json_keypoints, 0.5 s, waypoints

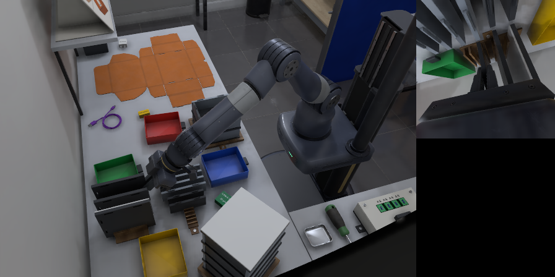R 743 206 92, 70 2 -71, -4 100 0, 9. Base. Camera 686 800 969, -16 -64 -76, -97 25 -1
{"arm": {"points": [659.0, 203.5, 177.8, 743.6, 192.0, 92.4, 742.6, 220.6, 92.3]}, "base": [0.0, 0.0, 0.000]}

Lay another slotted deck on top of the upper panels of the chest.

{"arm": {"points": [625.4, 149.4, 234.3, 705.1, 159.9, 144.7, 704.5, 179.6, 148.7]}}
